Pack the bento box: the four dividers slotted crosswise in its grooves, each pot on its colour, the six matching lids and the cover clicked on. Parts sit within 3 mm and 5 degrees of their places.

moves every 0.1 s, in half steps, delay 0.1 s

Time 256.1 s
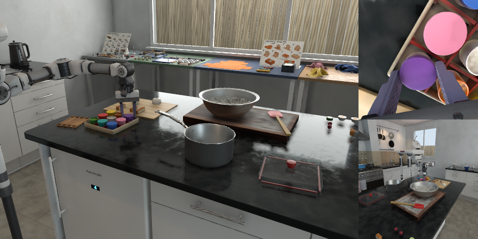C521 R438631601500600500403500476048e352575632

hold
hold
hold
hold
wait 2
R500476500500500500488
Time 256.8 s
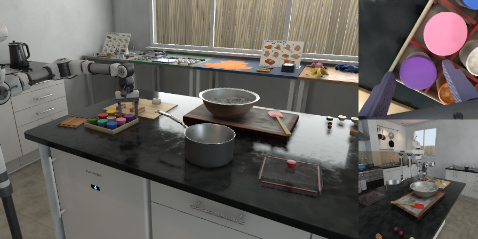C521 R438631601500600500403500476066e352575632

R500450500
R500426500
R500410500
R500404500
R500406500
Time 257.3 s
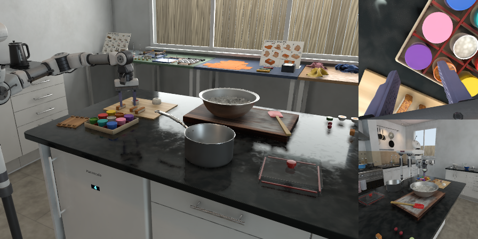C521 R438613601500600500403500475054e352567630

R500422500
R500444500
R500472500
R500492500
hold
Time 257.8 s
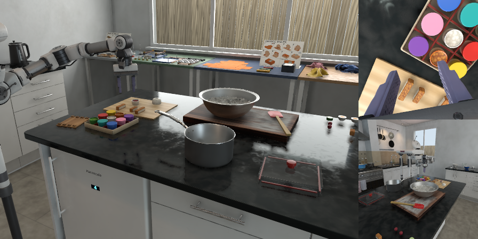C521 R438598601500600500403500476054e353559627

hold
B499498500
B498493500
B496486500
B494479500
B492472500
B490467500
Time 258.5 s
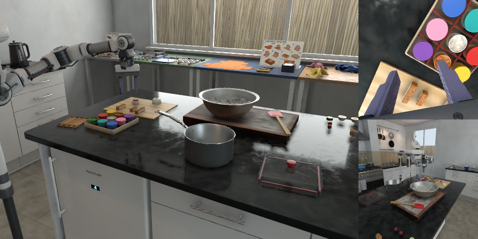C521 R442598597500600500403500475054e357559623

B489463500
B489461500
B489461500
B489462499
B489464499
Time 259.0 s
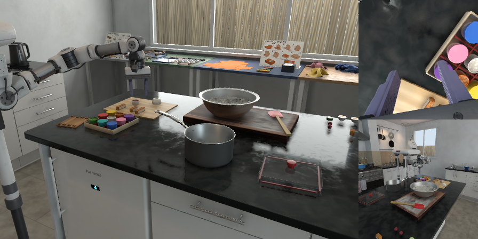C521 R456598582500600500403500475054e371559608

B490467500
B492472500
B494479500
B496486500
B498493500
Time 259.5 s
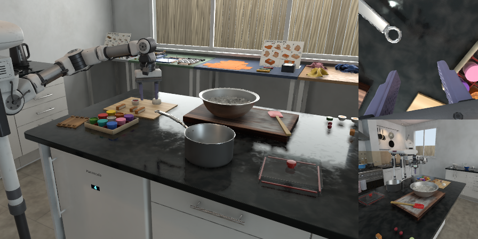C521 R469598570500600500403500476054e384559596

B500497499
B502496498
B503490496
B504484493
B505479491
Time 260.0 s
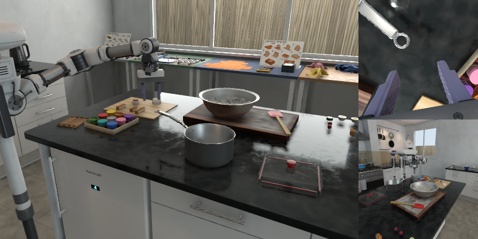C521 R472598567500600500403500476054e387559594

B507475489
B508472487
B509468486
B510465485
B511462483
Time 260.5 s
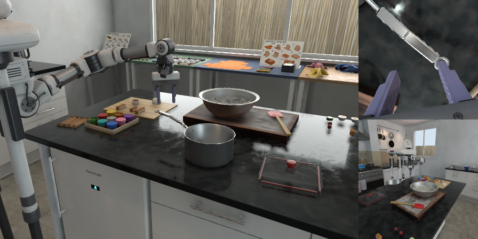C521 R490598556500600500402500480054e407559587

B511460482
B511458481
B512457481
B512456481
B512456481
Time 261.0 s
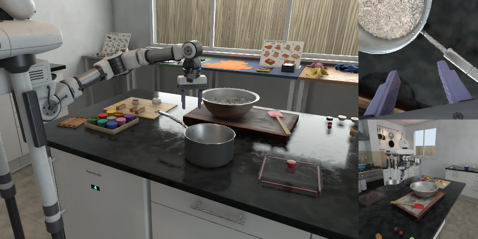C521 R517598538500600500401500487054e436559574

B512457481
B511459481
B511461482
B511463483
B510465484
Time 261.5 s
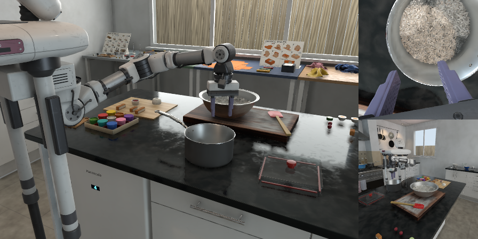C521 R545598516500600500400500494054e466559558

B509468486
B508472488
B506476490
B505481491
B504485493
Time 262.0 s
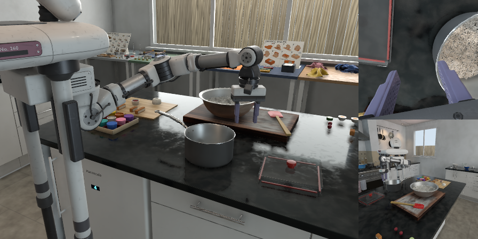C521 R564598499500600500400500500054e489559544

B503490495
B502495498
hold
hold
hold
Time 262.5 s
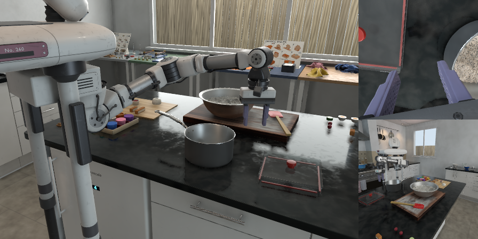C521 R568598495500600500400500501054e493559542

hold
hold
hold
R515508489500504500500
R535516477500510500500
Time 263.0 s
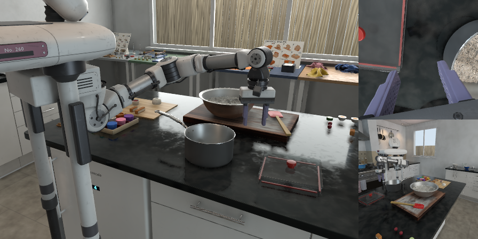C521 R569598495500600500400500501054e493559542

R554528465500516500500
R565538459500522500500
R568544454500526500500
R568548454500526500500
R566550457502526499500
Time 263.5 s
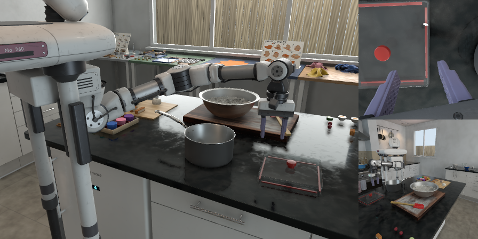C521 R584607485499600499402499520054e504564528

R563550460501524498500
R549544468499518498500
R535532477499512498500
R519516488
R507506496
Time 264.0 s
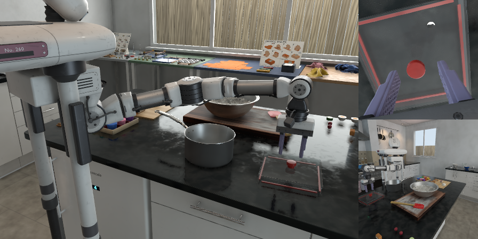C521 R597618476500600500407500536054e513571509

hold
hold
R507512508
R512528517
R511538515
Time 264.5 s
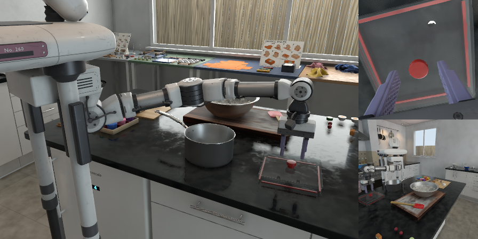C521 R598620477500600500407500536054e513572508

R507540510
R501538504
R501532502
R500518500
R500506500
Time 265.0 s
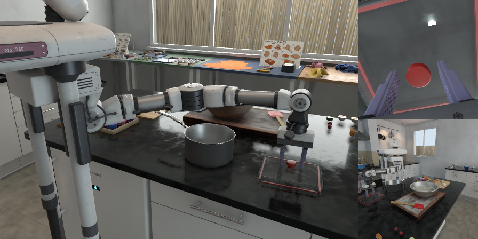C521 R600630479500600500407500536054e514577508

hold
R500500500500500500460
R500500500500500500460
R500500500500500500460
R500500500500500500460
R500500500500500500463
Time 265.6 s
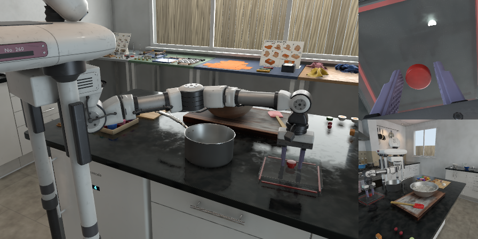C521 R599630479500600500407500536037e514577508

hold
hold
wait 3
R500478500500498500500
R500454500500494500500
R493426504500492500500
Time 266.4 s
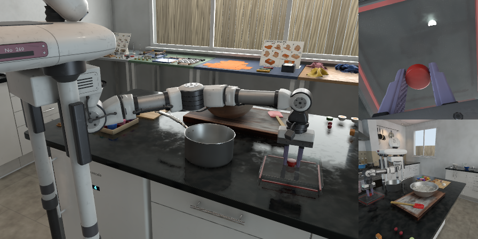C521 R600627479500600500406500535031e514576508

R486406509500490500500
R472398519500486500500
R460402525500484500500
R445412538500484500500
R432424544500484500500
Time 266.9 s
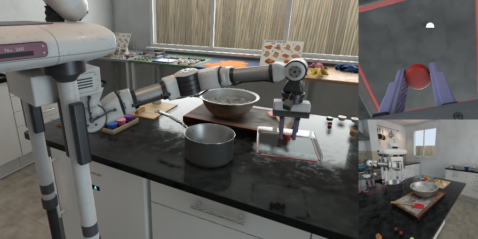C521 R593603483501600500403501523031e510564513

R420448552501484502500
R411468557499484502500
R407480560498482501500
R405486560500482500500
R404490561501482502500
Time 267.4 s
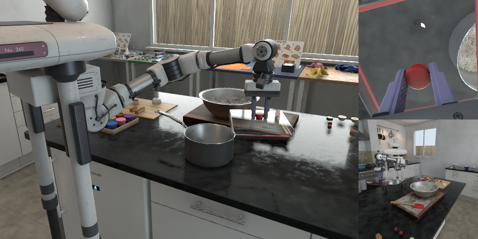C521 R570592498501600500400501507031e495556538

R405490560499480502500
R405492560499480502500
R405494560500480500500
R404494561500480500500
R404496561499480502500
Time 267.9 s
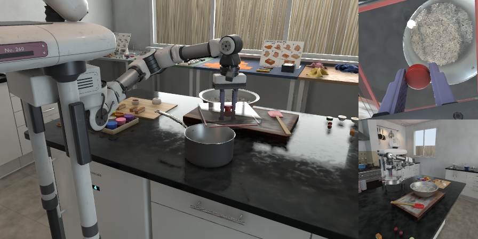C521 R545590514501600500401501489031e471554558

R405498560499480502500
R406500562500480500500
R404500561500480500500
R404500561498480501500
R405500560498480501500e385504514
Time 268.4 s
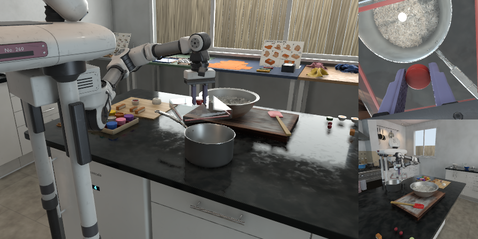C521 R519590530501600500404501471031e444555570

R405500560501480502500e379486499
R405498560501480502500e383494494
R405498560500480500500e387514493
R405500560500480500500e383504479
R405500560500478500500e382488463
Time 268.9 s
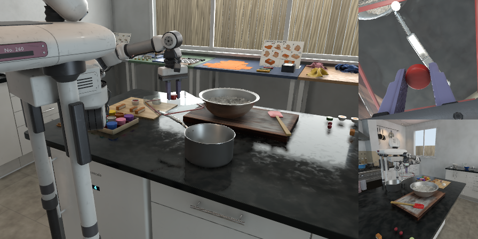C521 R493590547501600500412501453031e412556570

R407498560500480500500e392498462
R407498560501480502500e403510463
R407500560501480502500e405494448
R405500560500482500500e409494442
R405498558500482500500e421504447
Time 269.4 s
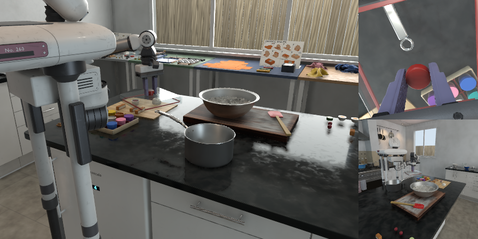C521 R468590563500600500422500437031e383556559

R405500560501480502500e429492440
R407504560501482502500e438492440
R409508557500484500500e446512452
R411524557500482500500e452524460
R416542555501482502500e459504454
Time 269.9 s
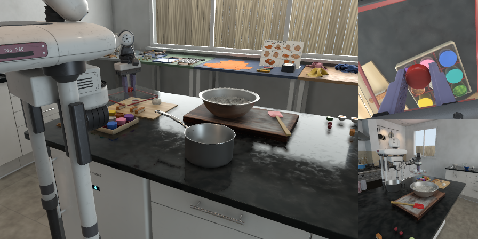C521 R443592579501600500433500425031e364557544

R423558551501484502500e464504457
R427564548500486500500e467524468
R430570544500486500500
R435568541500486500500
R455560531502488499500
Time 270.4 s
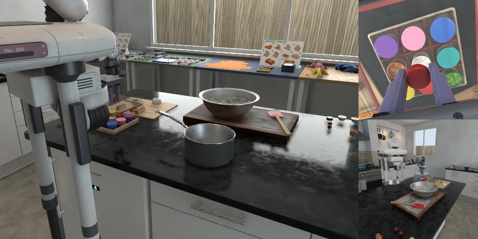C521 R422609592500600499445500417031e354563535

R474550516500492500500
R490528507501496502500
hold
hold
hold
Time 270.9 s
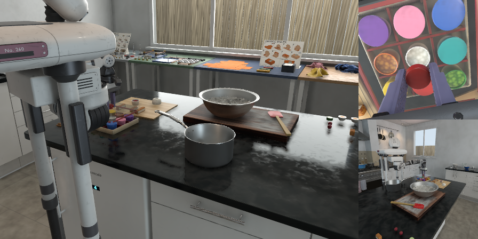C521 R417617596500600500449500414031e352568534

R500514500499500498500
R500528500
R500532500
R502526499
R499518498
